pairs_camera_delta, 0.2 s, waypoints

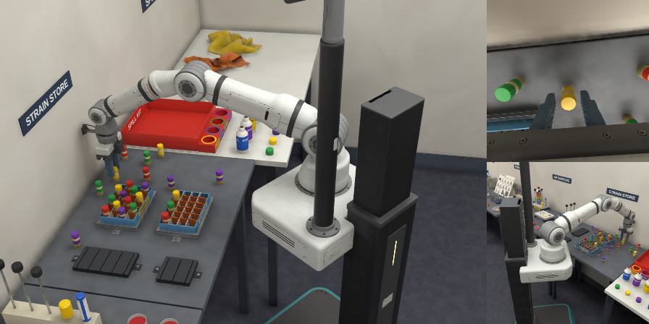R -441 24 1997, 4 82 57, 22 -57 79, 37. Base. Camera 1190, -4 -82 -57

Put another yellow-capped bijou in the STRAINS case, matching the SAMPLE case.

position x=+0 y=+0 z=+0 grip=-21 | base forward=+0 left=+0 turn_left=+0.0
